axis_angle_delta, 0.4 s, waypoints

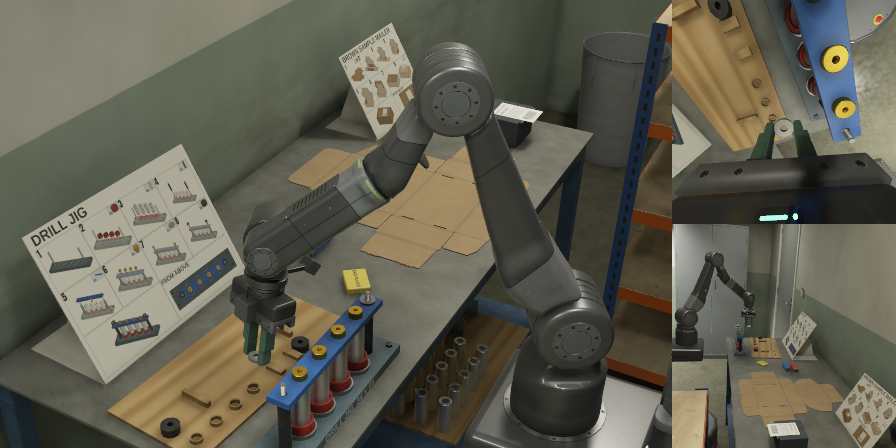R 509 195 150, 8 14 -99, -94 34 -2, 27. Base. Camera -183 1198 1147, 41 -75 -53, -88 -48 0

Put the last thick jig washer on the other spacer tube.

position: -6.9 4.4 3.6; rotation: -0.88 0.48 0.00 9.1; gripper: 1.4
base: 0.0 0.0 0.0
